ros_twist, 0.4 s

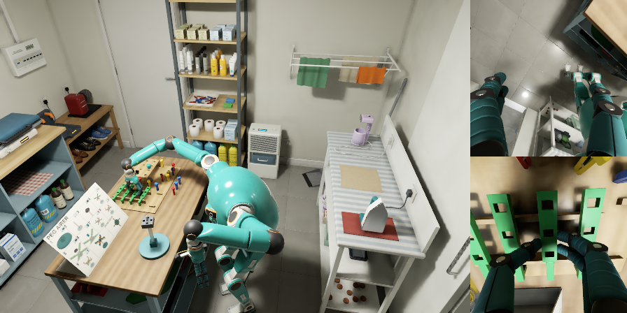R 542 -463 871, -1 0 -100, -85 53 1, 20, tips 0 -18 145, 12 19 146, -12 19 146. L 321 420 1130, 0 0 -100, 0 -100 0, 126, tips 0 75 145, 12 -74 147, -12 -74 147. Base. Camera 418 1154 2201, -28 -77 -58, -94 35 -2

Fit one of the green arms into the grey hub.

right_twist: {linear: {x: -0.019, y: 0.092, z: 0.163}, angular: {x: 0.00, y: 0.00, z: 0.08}}
right_gripper: {position: 0.005}
right_thumb: {thumb_x: 0.000, thumb_y: -0.006, thumb_z: 0.003}
right_index: {index_x: 0.000, index_y: 0.000, index_z: 0.000}
right_middle: {middle_x: 0.000, middle_y: 0.000, middle_z: 0.000}
left_twist: {linear: {x: 0.000, y: 0.000, z: 0.000}, angular: {x: 0.00, y: 0.00, z: 0.00}}
left_gripper: {position: 0.126}
left_thumb: {thumb_x: 0.000, thumb_y: 0.000, thumb_z: 0.000}
left_index: {index_x: 0.000, index_y: 0.000, index_z: 0.000}
left_middle: {middle_x: 0.000, middle_y: 0.000, middle_z: 0.000}
cmd_vel: {linear: {x: 0.000, y: 0.000}, angular: {z: 0.000}}
